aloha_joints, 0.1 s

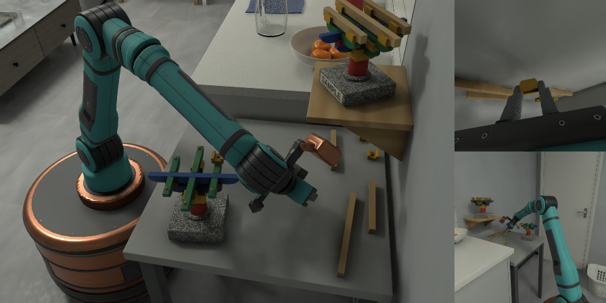R joints 38 23 87 44 72 -100, 799 -384 51, 44 49 -75, -74 68 1, 27. Base. Camera 762 -1138 805, -15 76 -64, 99 14 -7
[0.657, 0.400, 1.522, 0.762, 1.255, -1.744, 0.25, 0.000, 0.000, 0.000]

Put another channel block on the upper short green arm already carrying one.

[0.702, 0.367, 1.484, 0.726, 1.261, -1.622, 0.00, 0.000, 0.000, 0.000]
